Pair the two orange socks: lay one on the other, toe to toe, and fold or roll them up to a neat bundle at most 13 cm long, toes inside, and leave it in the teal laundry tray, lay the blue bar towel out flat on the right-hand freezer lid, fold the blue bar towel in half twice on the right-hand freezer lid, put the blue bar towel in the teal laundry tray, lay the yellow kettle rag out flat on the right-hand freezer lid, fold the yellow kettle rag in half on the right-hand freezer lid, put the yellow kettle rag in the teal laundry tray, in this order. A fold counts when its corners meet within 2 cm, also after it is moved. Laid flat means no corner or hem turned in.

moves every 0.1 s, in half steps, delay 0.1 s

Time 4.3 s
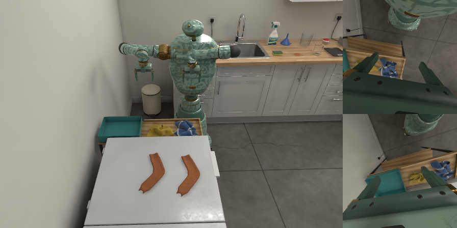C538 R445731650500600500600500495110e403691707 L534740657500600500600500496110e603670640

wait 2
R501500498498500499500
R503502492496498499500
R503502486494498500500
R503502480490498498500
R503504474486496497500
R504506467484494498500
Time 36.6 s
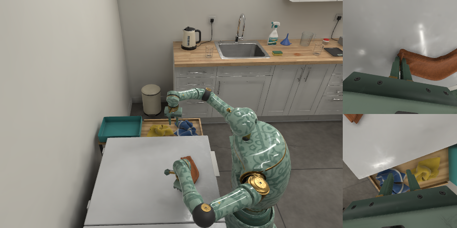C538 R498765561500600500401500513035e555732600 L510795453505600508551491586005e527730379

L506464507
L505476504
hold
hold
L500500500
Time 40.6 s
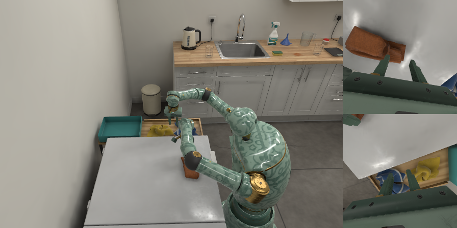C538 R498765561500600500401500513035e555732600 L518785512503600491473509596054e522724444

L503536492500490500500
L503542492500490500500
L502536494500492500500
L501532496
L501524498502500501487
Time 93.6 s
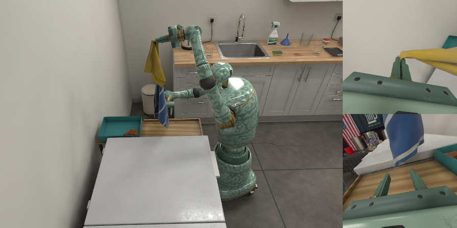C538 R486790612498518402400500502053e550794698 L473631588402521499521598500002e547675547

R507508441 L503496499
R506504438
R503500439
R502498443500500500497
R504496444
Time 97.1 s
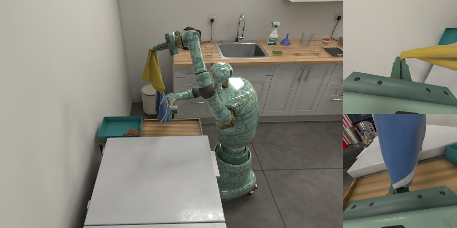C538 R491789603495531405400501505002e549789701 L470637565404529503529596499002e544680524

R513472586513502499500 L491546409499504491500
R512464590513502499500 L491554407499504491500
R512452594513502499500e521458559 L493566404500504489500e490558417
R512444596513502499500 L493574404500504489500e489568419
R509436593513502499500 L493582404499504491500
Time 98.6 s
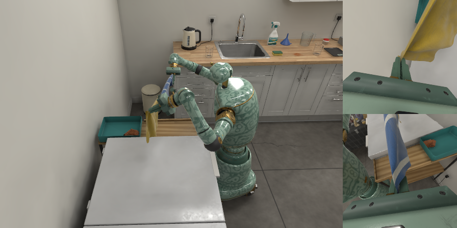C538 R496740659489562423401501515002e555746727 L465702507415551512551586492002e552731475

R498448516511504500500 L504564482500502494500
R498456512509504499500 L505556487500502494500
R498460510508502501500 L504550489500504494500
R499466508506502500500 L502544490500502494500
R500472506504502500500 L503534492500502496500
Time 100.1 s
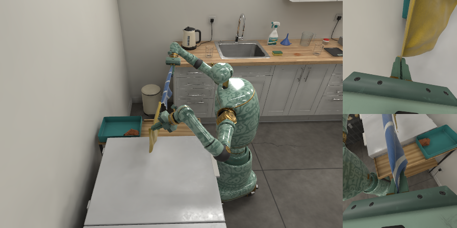C538 R497726657489571430401500516002e553733716 L470722497419557514557582490002e566739464

B472534522
B470536522
B470535522
B473532520
B478527517
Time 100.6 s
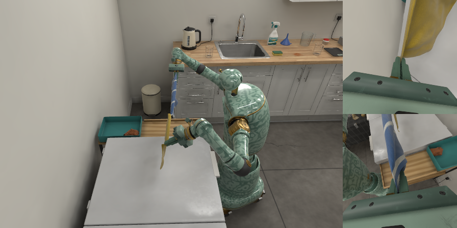C538 R505725626494571430400500508002e556733690 L491722464418557508557582495002e589739440

B485519512
B491511507
B498507503
B502513503
B504526506
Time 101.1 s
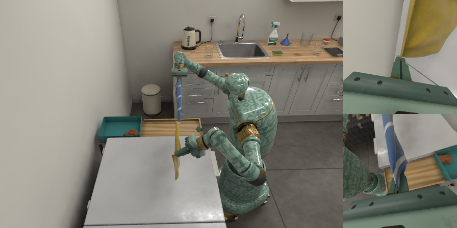C538 R508725614496571429400500505002e557733680 L500722452418557505557582497002e596739431

B505540509
B506550511
B507556512
B507557512
B507553512
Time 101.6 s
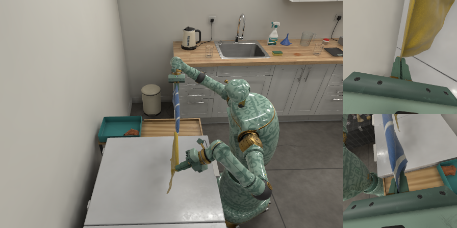C538 R502725585499571430400500502002e548733651 L500722422418557502557582499002e597739403

B506546510
B505535508
B503522505
hold
L502494505498498499500
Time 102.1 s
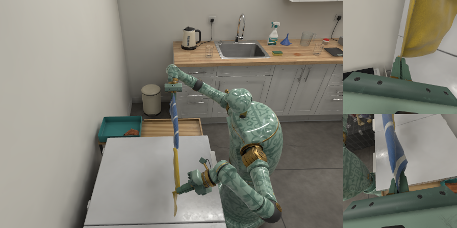C538 R498725561501571430400500499002e543733633 L500722399418557500557582501002e598739386

hold
hold
hold
hold
L500496500
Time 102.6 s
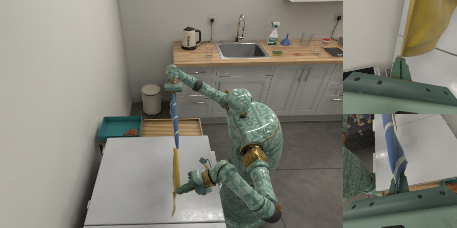C538 R498725562501571430400500499002e543733633 L501722400418558499558582501002e598739387

hold
hold
R502498501500500500500 L502498501500500500500
R502498501 L502498501
hold
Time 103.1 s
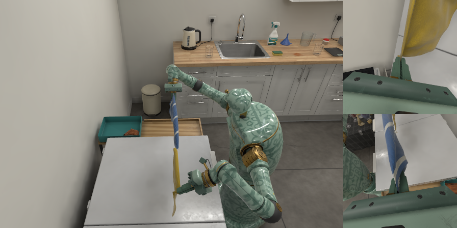C538 R498725562501571430400500499002e543733633 L501722400418558499558582501002e598739387

hold
hold
hold
hold
hold
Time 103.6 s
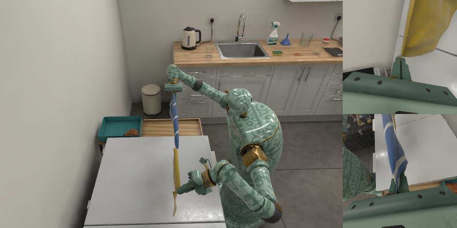C538 R498725562501571430400500499002e543733633 L501722400418558499558582501002e598739387

hold
hold
hold
hold
hold
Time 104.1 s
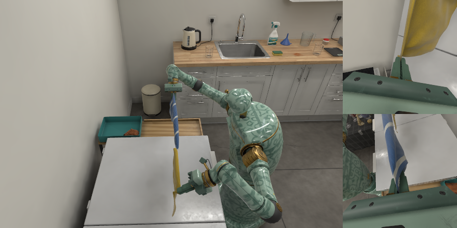C538 R498725562501571430400500499002e543733633 L501722400418558499558582501002e598739387

hold
hold
hold
hold
R504534501 L507530498500498496500
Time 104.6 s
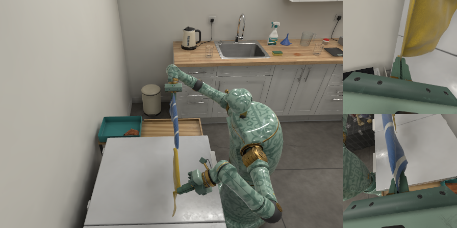C538 R498725562501571430400500499002e543733633 L501722400418558499558582501002e598739387

R508570501 L513566499501498492500
R510586502498498499500 L515582499501498492500
R506582500 L511578500499498491500
R496582500497498501500 L501576498500498489500
R483578500499498504500 L486574497500498489500
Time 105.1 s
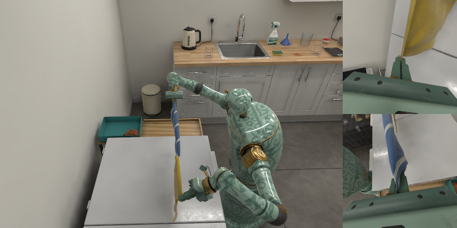C538 R500743562501571430400500498002e546745639 L503740400422563498563578501002e606745386

R468574501498498506500 L469572497500498489500
R458570499498500506500 L456568497500498489500
R449570498498500506500 L448566496500500489500
R447568500499500508500 L444562496502500490500
R445566499499500508500 L444562496502498490500
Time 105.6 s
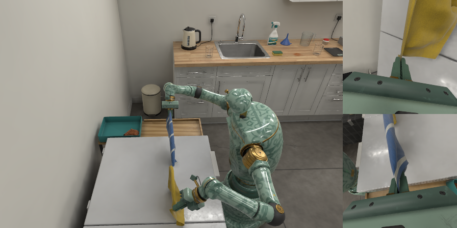C538 R489762562499571429400496497002e545753636 L494759400429570499570571502002e599743386

R445562499499502508500 L444560496499498491500
R445558499499502508500 L444554495499500491500
R447552500499500508500 L446548495499500491500
R448548498497500508500 L446544497499498491500e445488512
R448544498497500508500 L446542497499498491500
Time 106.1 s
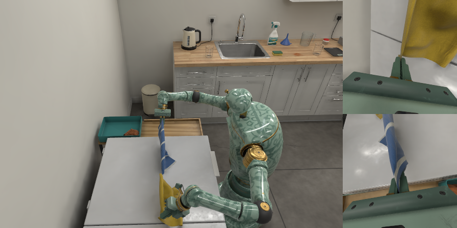C538 R475777561495571430401489497002e540758630 L480774399436577499577564502002e585742389

R449544500499500508500 L446538495498500493500
R449542500499502508500 L448540498498500493500
R447544500499502508500 L446540497501500492500
R449540498500500506511 L448536496501498492500
R468526499 L467522496
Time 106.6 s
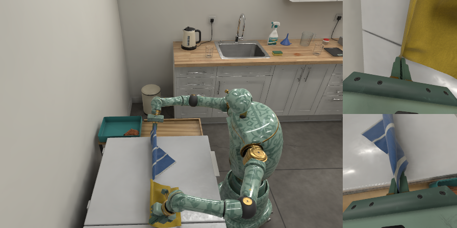C538 R461789561491570429401484497002e534760619 L466785399442581500581558502002e569741395

hold
R502500501
R502498501499502502512
hold
R501496503500500500507
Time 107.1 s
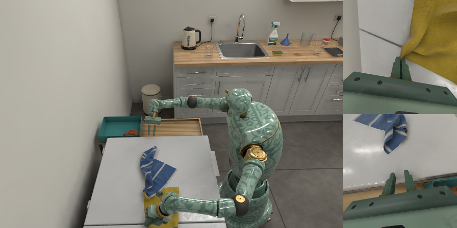C538 R458791561489570429402483498025e534761618 L463787399443582498582557503002e567742396

R502488511
R504478518500500500503
R506468525
R506456530
R505442527
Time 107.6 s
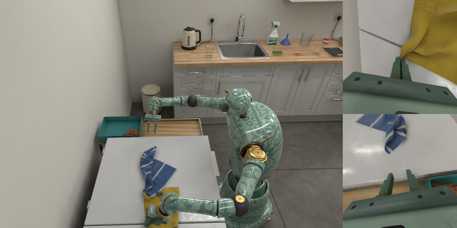C538 R459786566489570429402483498035e535757622 L463787399443582499582557503002e567742396

R504430518500500500503
R501426513
R503434510
R502456505
R501478503
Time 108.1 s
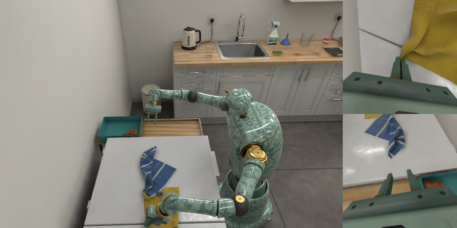C538 R460769570489570429402483498038e534748622 L463787399443582499582557503002e567742396

R502492501
R502496501
hold
hold
R519504465508504495500
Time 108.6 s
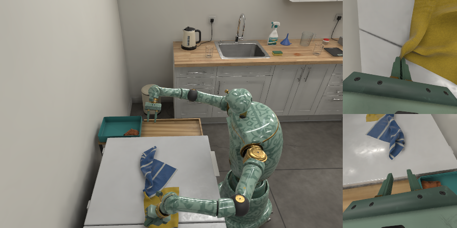C538 R460767570489570429402483498038e534747622 L463787399443582499582557503002e567742396

R537510428519510488500
R546514410522514487500
R547512413522516487500
R546514415522516487500
R546510415524516487500e479492452
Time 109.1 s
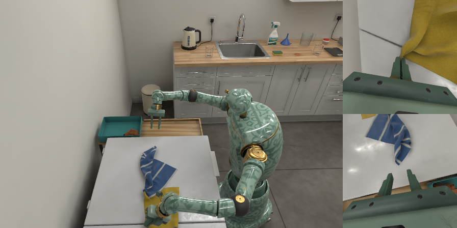C538 R469770551490582443400493507038e532747618 L463787399443582498582557503002e567742396

R546512415524516487500e478490443
R546512415523516489500
R546512417522516491500
R546510415522516491503
R544510414522518491500
